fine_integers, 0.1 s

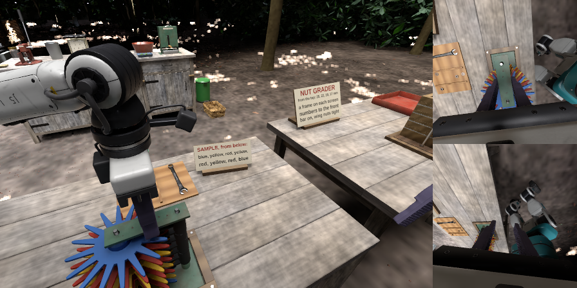R 415 -190 263, -25 43 -87, -86 -51 0, 50. L 323 227 214, 0 0 -100, -71 -71 0, 35. Base. Camera 153 32 532, 78 29 -55, 35 -94 0
41462,-19046,26315,-24473,13863,6506,5013,32303,22681,21351,-29002,12013,65,3543,0,0,0

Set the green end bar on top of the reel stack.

41458,-19055,26316,-24472,13864,6507,5013,32291,22668,21239,-29003,12022,58,2419,1,6,0
